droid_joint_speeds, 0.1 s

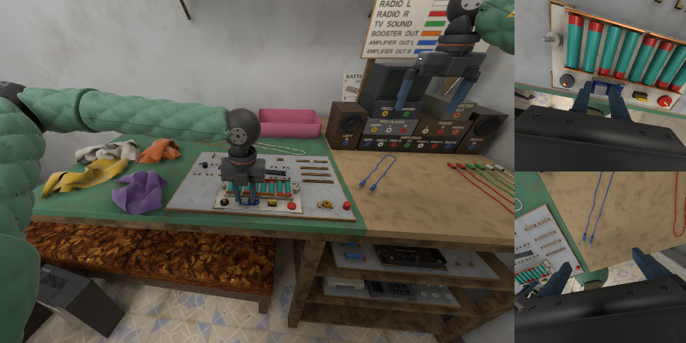R joints 100 52 -70 102 -78 115 -126, 727 -306 1087, 0 0 -100, 0 -100 0, 110. L joints 106 49 -99 135 100 -85 91, 534 136 859, 0 0 -100, 13 -99 0, 32. Torso joints 456. Base. Camera 147 17 1232, 80 17 -57, 21 -98 0

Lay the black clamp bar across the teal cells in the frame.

[0.00, 0.00, 0.00, 0.00, 0.00, 0.00, 0.00, 0.00, 0.00, 0.00, 0.00, 0.00, 0.00, 0.00, 0.00, 0.69, 0.000, 0.000, 0.000, 0.00]
